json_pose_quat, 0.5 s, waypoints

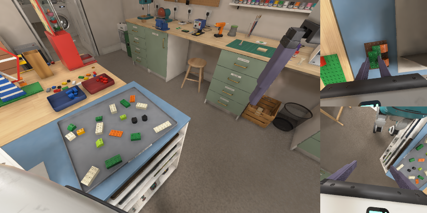R 410 -163 1188, 0 0 -100, 0 100 0, 128. L -58 815 852, 0 0 -100, -43 -90 0, 30. Base. Head 20 45. Camera 146 28 1368, 66 24 -71, 34 -94 0
{"right": {"position": [0.410, -0.163, 1.188], "rotation": [0.000, 0.000, 1.000, 0.000], "gripper": 0.128}, "left": {"position": [-0.058, 0.815, 0.852], "rotation": [0.001, -0.976, 0.220, -0.002], "gripper": 0.030}, "base": [0.000, 0.000, 0.000], "head": [0.348, 0.787]}

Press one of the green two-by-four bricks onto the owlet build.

{"left": {"position": [-0.057, 0.815, 0.840], "gripper": 0.000}, "head": [0.345, 0.786]}
